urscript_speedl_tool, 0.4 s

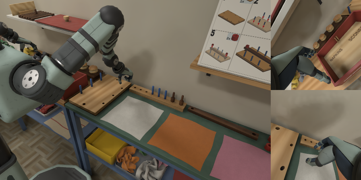R -50 564 875, -11 98 14, 87 2 50, 26, tips 13 13 105, 13 66 106, 5 37 62, -8 34 55. L -649 485 1055, 0 100 0, -55 0 -84, 81, tips 13 10 103, 18 -89 104, 3 -89 105, -11 -90 102. Base. Camera 694, 1 58 81, 100 -2 0

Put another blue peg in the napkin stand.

speedl(in_tool([-0.068, 0.122, -0.015, -0.07, -0.21, 0.33]), a=5) # right
rq_move(174) # right
set_thumb([0.000, 0.000, 0.000]) # right
set_index([0.000, 0.000, 0.000]) # right
set_middle([0.000, 0.000, 0.000]) # right
set_ring([0.000, 0.000, 0.000]) # right
speedl(in_tool([0.000, 0.000, 0.000, 0.00, 0.00, 0.00]), a=5) # left
rq_move(0) # left
set_thumb([0.000, 0.000, 0.000]) # left
set_index([0.000, 0.000, 0.000]) # left
set_middle([0.000, 0.000, 0.000]) # left
set_ring([0.000, 0.000, 0.000]) # left
set_base([0.000, 0.000, 0.000])
